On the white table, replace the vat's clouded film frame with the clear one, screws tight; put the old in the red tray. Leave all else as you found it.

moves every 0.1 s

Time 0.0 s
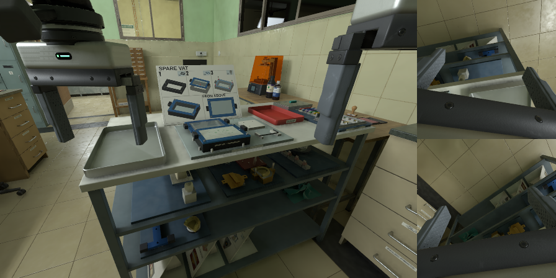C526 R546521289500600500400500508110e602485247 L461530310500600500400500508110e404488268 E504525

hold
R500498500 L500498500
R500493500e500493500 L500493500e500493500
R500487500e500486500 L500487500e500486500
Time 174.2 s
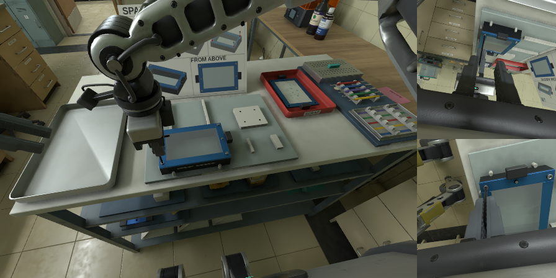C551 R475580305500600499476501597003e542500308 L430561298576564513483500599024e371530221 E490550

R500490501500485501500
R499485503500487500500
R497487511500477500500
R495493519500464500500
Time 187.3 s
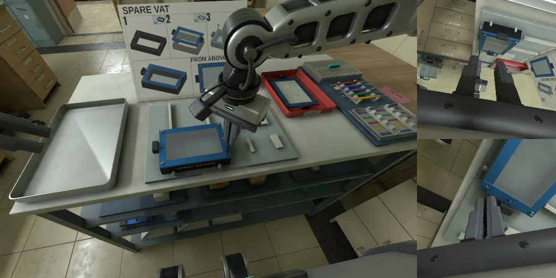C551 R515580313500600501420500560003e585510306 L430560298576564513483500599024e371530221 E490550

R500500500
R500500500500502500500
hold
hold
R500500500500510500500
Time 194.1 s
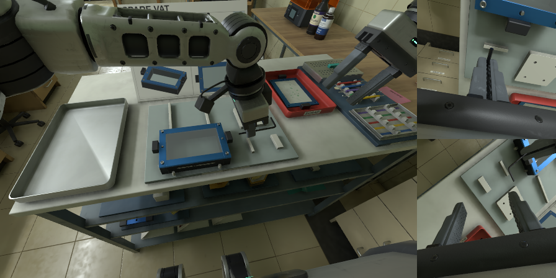C551 R572556324455589493412458520060e626527265 L529581319522598503486501599003e448520298 E490550

R530501506499505492500 L518525505500500508500
R517501504499503495500 L516528504
R507501502 L514529503
L511525502
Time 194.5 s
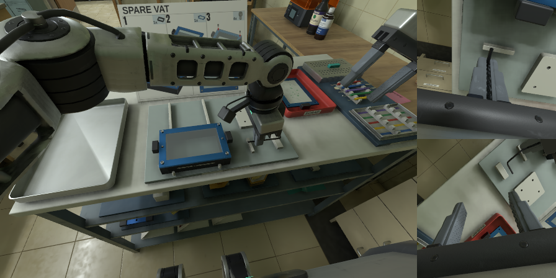C551 R581556325462592493410465525060e626527265 L536593321514599502486500599003e460527297 E490550

R500500500 L507519501500500500500
L503512501e505505500
L501508501e502501500
L500504500
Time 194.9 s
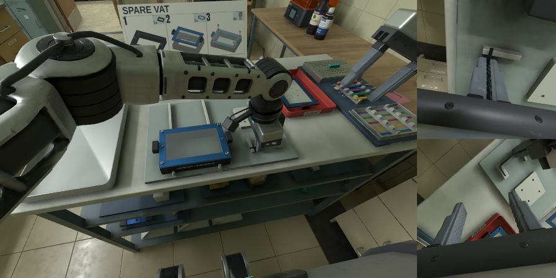C551 R581556325462592493410465525060e626527265 L538599321514599502486500599003e463530296 E490550

hold
hold
L500500500500500500521
hold
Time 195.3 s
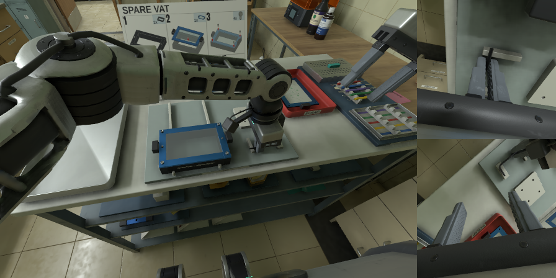C551 R581556325462592493410465525060e626527265 L538600321514599502486500599021e463530296 E490550

hold
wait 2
L500495500
L499488500
L499478500
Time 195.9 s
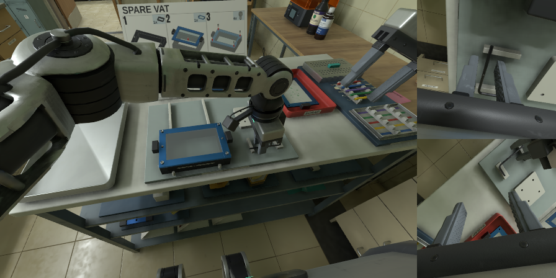C551 R581556325462592493410465525060e626527265 L538597321515599502486500599024e463529296 E490550

L497470500500500500536
L490465498
L482462496e478475501
L474459496e472472500
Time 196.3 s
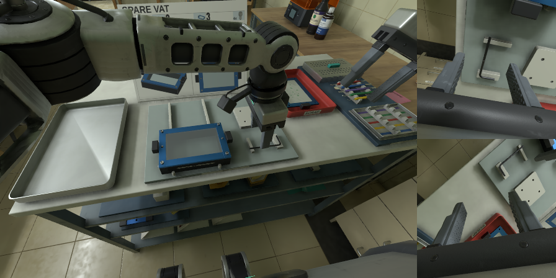C551 R581556325462592493410465525060e626527265 L533583320515599503486500599060e457521297 E490550

L470458494
R500500500500501500500 L466465492
L461473489
L455483485
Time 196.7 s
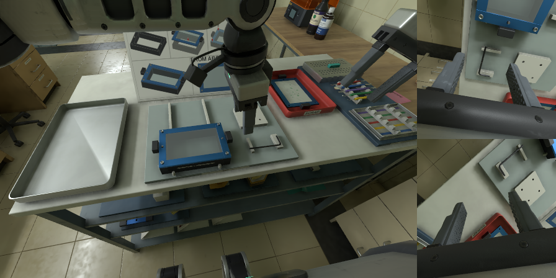C551 R581556325462592493410465526060e626527265 L519567317515599503486499599060e441512296 E490550

L451490483e450492490
L450494482e450493486
L450495482e451496483
L450495482e453499480
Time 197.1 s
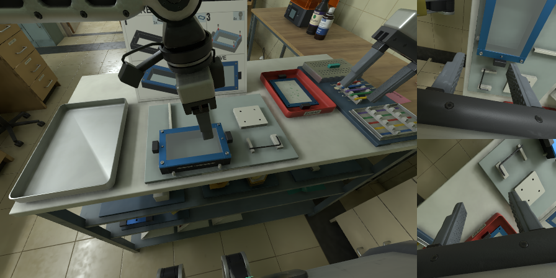C551 R581556325462592493410465526060e626527264 L498564310515599503486499599060e419509291 E490550

L452495483e455500477
L463496486
L476497491
L488499496
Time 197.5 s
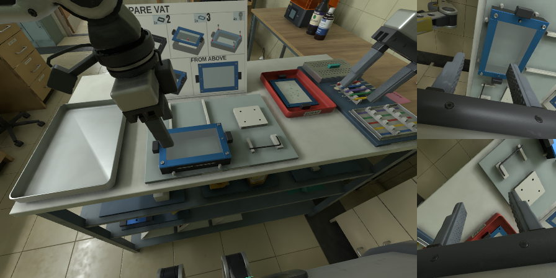C551 R581556325462592493410465526060e626527265 L482562304515599503486499599060e404509283 E490550

hold
hold
hold
hold
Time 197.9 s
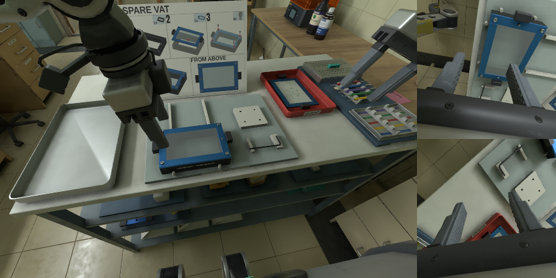C551 R581556325462592493410465526060e626527264 L481562304515599502486500599060e403509282 E490550

hold
hold
hold
hold
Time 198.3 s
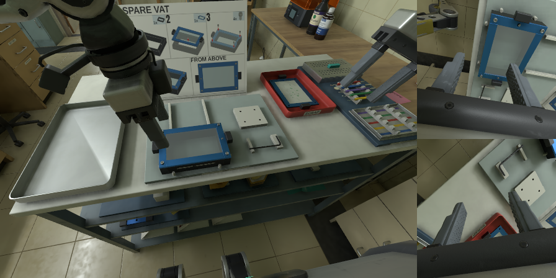C551 R581556325462592493410465526060e626527264 L481562304515599502486500599060e404509282 E490550

done
